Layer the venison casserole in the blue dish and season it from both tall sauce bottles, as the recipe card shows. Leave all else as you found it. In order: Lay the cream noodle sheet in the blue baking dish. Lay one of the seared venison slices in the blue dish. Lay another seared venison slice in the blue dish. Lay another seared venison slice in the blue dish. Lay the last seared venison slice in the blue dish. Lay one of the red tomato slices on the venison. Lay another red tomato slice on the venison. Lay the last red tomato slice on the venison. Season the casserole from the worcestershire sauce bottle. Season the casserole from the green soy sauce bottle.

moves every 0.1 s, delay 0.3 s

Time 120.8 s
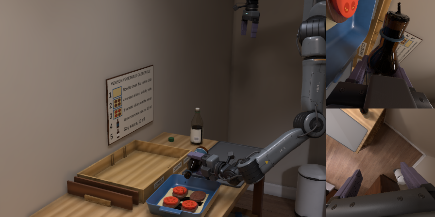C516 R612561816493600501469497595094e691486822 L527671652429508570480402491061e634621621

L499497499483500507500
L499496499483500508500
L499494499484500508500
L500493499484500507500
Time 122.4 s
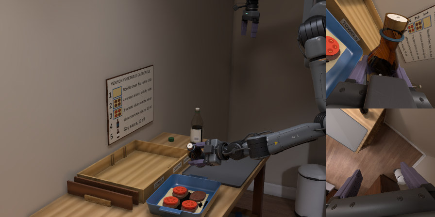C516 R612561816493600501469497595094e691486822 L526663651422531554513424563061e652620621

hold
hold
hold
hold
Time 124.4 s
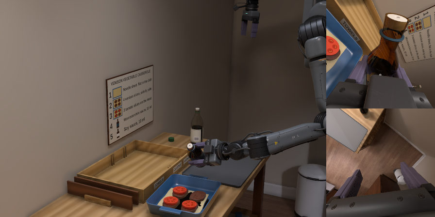C516 R612561816493600501469497595094e691486822 L526663651422531554513424563061e652620621

hold
hold
hold
hold
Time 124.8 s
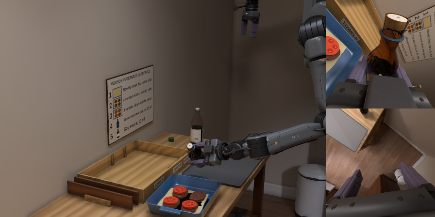C516 R612561816493600501469497595094e691486822 L526663651422531554513424563061e652620621

hold
hold
hold
hold
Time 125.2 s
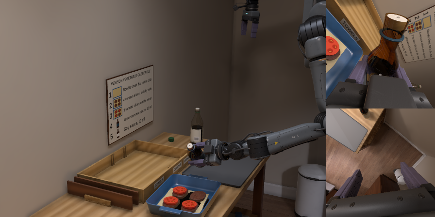C516 R612561816493600501469497595094e691486822 L526663651422531554513424563061e652620621

hold
hold
hold
hold
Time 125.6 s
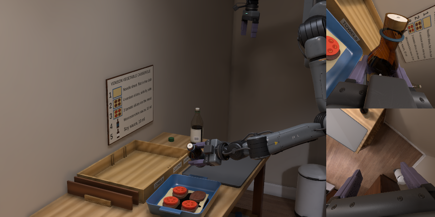C516 R612561816493600501469497595094e691486822 L526663651422531554513424563061e652620621

hold
hold
hold
hold
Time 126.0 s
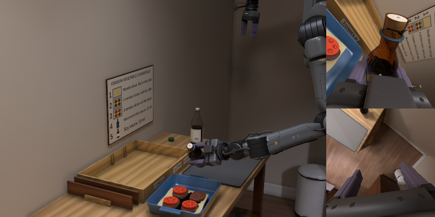C516 R612561816493600501469497595094e691486822 L526663651422531554513424563061e652620621

hold
hold
hold
hold
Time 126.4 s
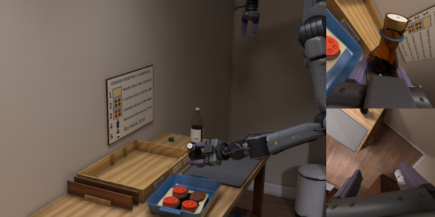C516 R612561816493600501469497595094e691486822 L526663651422531554513424563061e652620621

hold
hold
hold
hold
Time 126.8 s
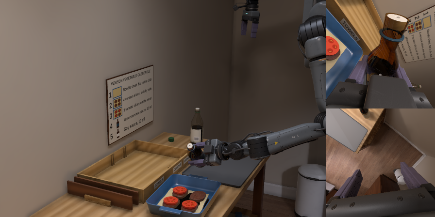C516 R612561816493600501469497595094e691486822 L526663651422531554513424563061e652620621

hold
hold
hold
hold
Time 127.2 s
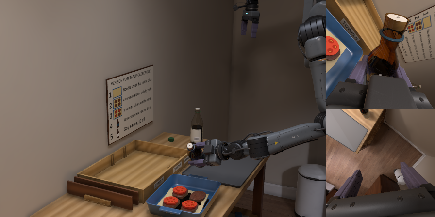C516 R612561816493600501469497595094e691486822 L526663651422531554513424563061e652620621

hold
hold
hold
hold
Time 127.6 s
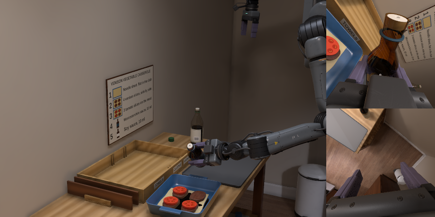C516 R612561816493600501469497595094e691486822 L526663651422531554513424563061e652620621

hold
hold
hold
hold
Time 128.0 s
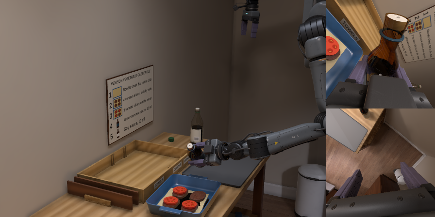C516 R612561816493600501469497595094e691486822 L526663651422531554513424563061e652620621

hold
hold
hold
hold
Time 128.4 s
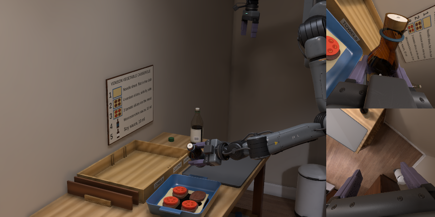C516 R612561816493600501469497595094e691486822 L526663651422531554513424563061e652620621

hold
hold
hold
hold
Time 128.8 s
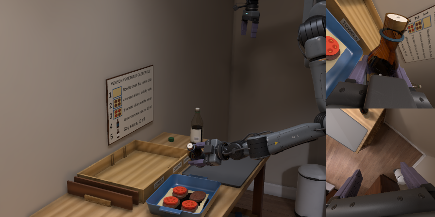C516 R612561816493600501469497595094e691486822 L526663651422531554513424563061e652620621

hold
hold
hold
hold
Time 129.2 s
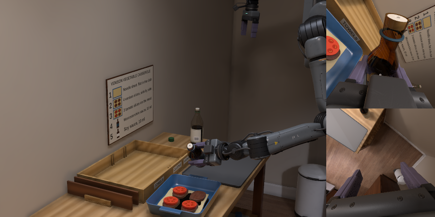C516 R612561816493600501469497595094e691486822 L526663651422531554513424563061e652620621

hold
hold
hold
hold
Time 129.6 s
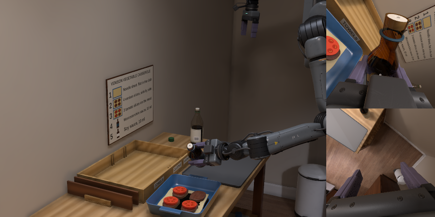C516 R612561816493600501469497595094e691486822 L526663651422531554513424563061e652620621

hold
hold
hold
hold
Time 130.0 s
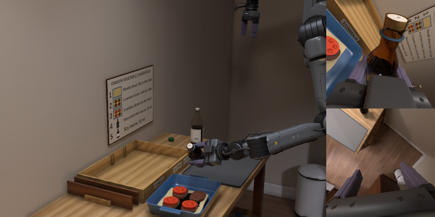C516 R612561816493600501469497595094e691486822 L526663651422531554513424563061e652620621

hold
hold
hold
hold
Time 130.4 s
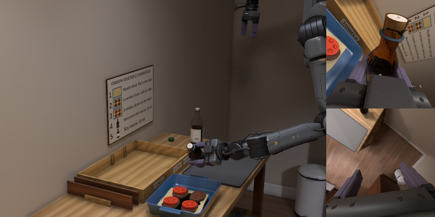C516 R612561816493600501469497595094e691486822 L526663651422531554513424563061e652620621

hold
hold
hold
hold
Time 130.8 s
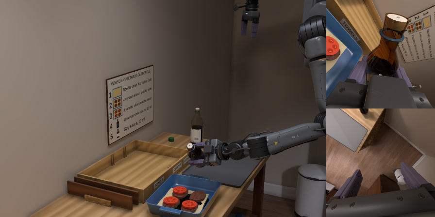C516 R612561816493600501469497595094e691486822 L526663651422531554513424563061e652620621

hold
hold
hold
hold
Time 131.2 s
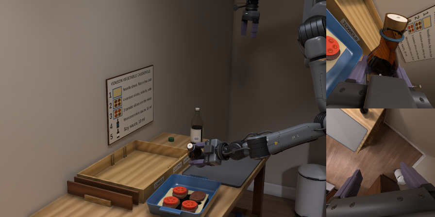C516 R612561816493600501469497595094e691486822 L526663651422531554513424563061e652620621

hold
L500499501500500500500
L501498506498501501500
L502496514496502503500
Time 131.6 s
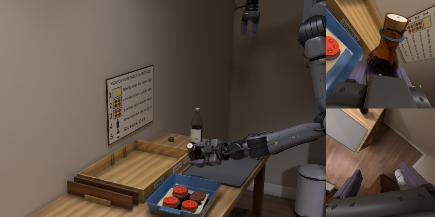C516 R612561816493600501469497595094e691486822 L526663651422531554513424563061e652620621

L505493527493504505500e507503512
L507491539490506507500
L508490548488507509500
L510491552487508510500
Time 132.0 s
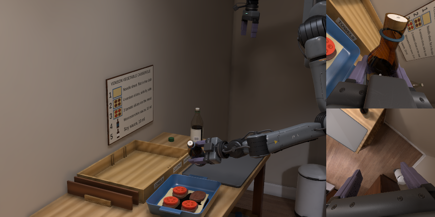C516 R612561816493600501469497595094e691486822 L527662655422532554517427567061e653620622

L511494554488508509500
L510496554488507509500
L509497554488507509500
L510498555489507508500
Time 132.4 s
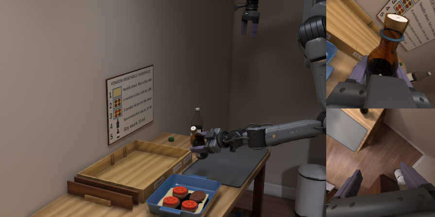C516 R612561816494600501469497595094e691486822 L531659676424532557534445576060e657622629

L510499554489507508500
L510499554489507508500
L510499554489507508500
L510499554489507508500
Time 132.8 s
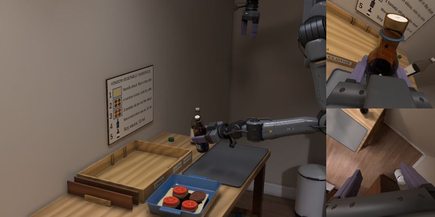C516 R612561816494600501469497595094e691486822 L536658700426532559548464580060e659623637

L509500554489506508500
L506502553490506508500
L498506549492505506500
L488511541494503504500
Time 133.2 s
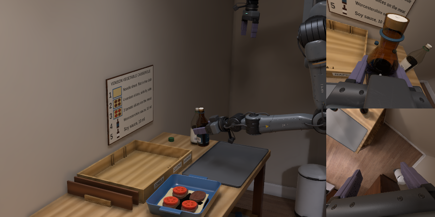C516 R612561816494600501469497595094e691486822 L540658724428533561560485579060e658624646

L480514534497502502500
L475517528
L473519524
L472519523
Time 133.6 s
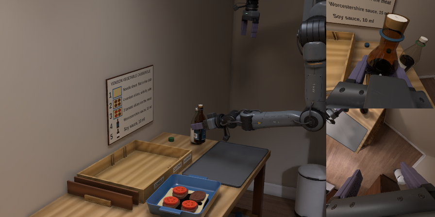C516 R612561816494600501469497595094e691486822 L538662744429534561565499576060e650624657

L474518521500500500500
L476516519
L484515512
L491512506
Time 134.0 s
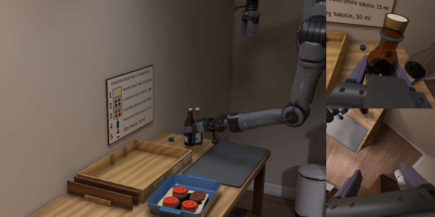C516 R612561816494600501469497595094e691486822 L526671756429534562566500575060e635623667

L497511501
L499508500500500499534
L500504499
L500501500500500500500
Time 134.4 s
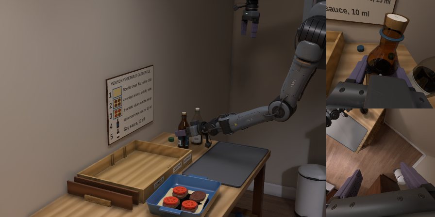C516 R612561816493600501469497595094e691486822 L520677761429534562566500575060e623620674

hold
L500500500
hold
hold
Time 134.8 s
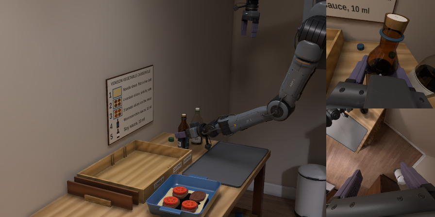C516 R612561816493600501469497595094e691486822 L520679761429534562566500575066e621619675

hold
hold
hold
hold
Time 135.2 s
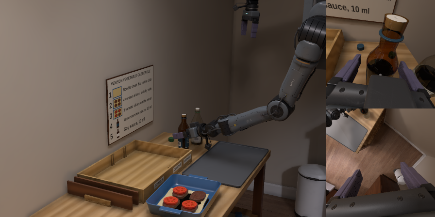C516 R612561816493600501469497595094e691486822 L520679761429534562566500575094e621619675

hold
L505500496
L511499491
L520498482
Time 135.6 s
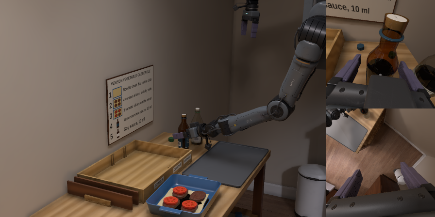C516 R612561816493600501469497595094e691486822 L520679761429534562566500575094e621619675

L528496476e538510479
L534496472e544508476
L537495474500501500500e543506475
L540495490500505501500
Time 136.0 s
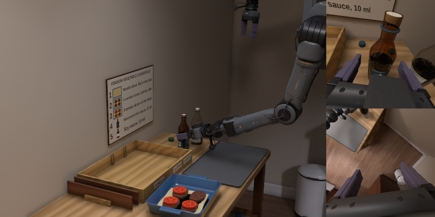C516 R611561816493600501469497595094e691486822 L527678755429534562566500575094e628622670

L542496510500508501500
L537496526501510500500
L531497531501511500500
L521498525500508500500
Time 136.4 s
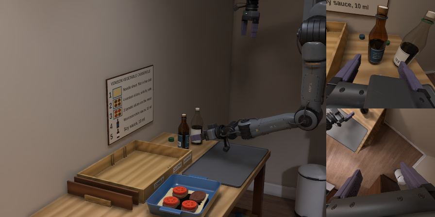C516 R612561816493600500469497595094e691486822 L544676748432535565569500572094e646625660

L513500516500505500500
L506500507500503500500
L501500501
L500500500
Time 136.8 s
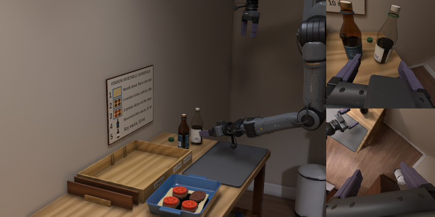C516 R612561816493600501469497595094e691486822 L556675759441534573578500562094e649624660

hold
hold
hold
hold
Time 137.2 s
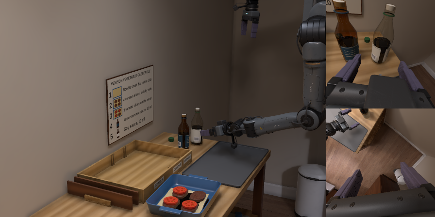C516 R612561816493600501469497595094e691486822 L557675760443534574579500561094e649624660

hold
hold
hold
hold
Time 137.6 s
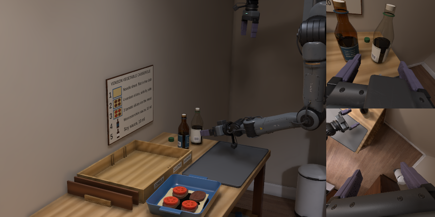C516 R612561816493600501469497595094e691486822 L557675760443534574579500561094e649624660

hold
hold
hold
hold
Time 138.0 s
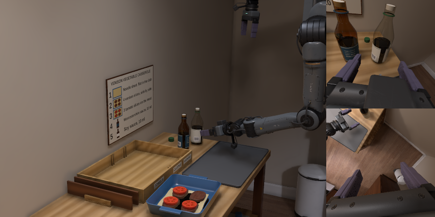C516 R612561816493600501469497595094e691486822 L557675760443534574579500561094e649624660

hold
hold
hold
hold
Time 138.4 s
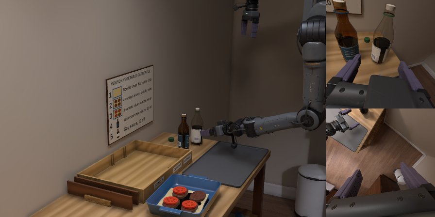C516 R612561816493600501469497595094e691486822 L557675760443534574579500561094e649624660

hold
hold
hold
hold
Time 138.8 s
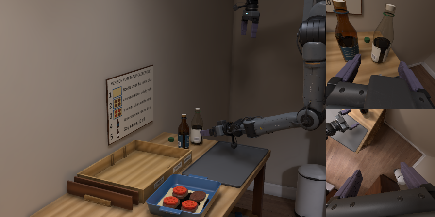C516 R612561816493600501469497595094e691486822 L557675760443534574579500561094e649624660

hold
hold
hold
hold
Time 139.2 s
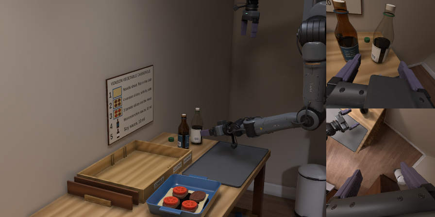C516 R612561816493600501469497595094e691486822 L557675760443534574579500561094e649624660

hold
hold
hold
hold
